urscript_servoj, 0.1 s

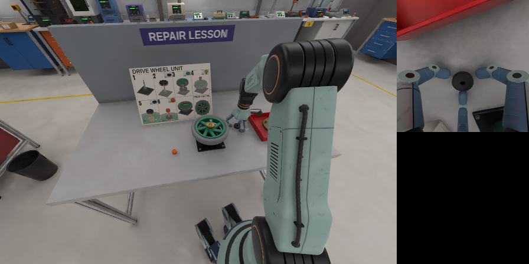R joints 31 24 97 8 50 -151, 419 -261 1, 0 0 -100, -43 90 0, 50, tips 0 -33 134, 29 17 133, -29 17 133. Torso joints 158. Base. Camera 51 175 556, 59 -30 -75, -45 -89 0
servoj([0.5474, 0.4140, 1.6887, 0.1351, 0.8785, -2.6408])
rq_move(165)
set_thumb([0.000, -0.033, 0.134])
set_index([0.029, 0.017, 0.133])
set_middle([-0.029, 0.017, 0.133])
set_torso([0.158])
set_base([0.000, 0.000, 0.0000])

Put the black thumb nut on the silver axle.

servoj([0.5472, 0.4154, 1.6887, 0.1357, 0.8773, -2.6413])
rq_move(194)
set_thumb([0.000, -0.021, 0.132])
set_index([0.018, 0.011, 0.132])
set_middle([-0.018, 0.011, 0.132])
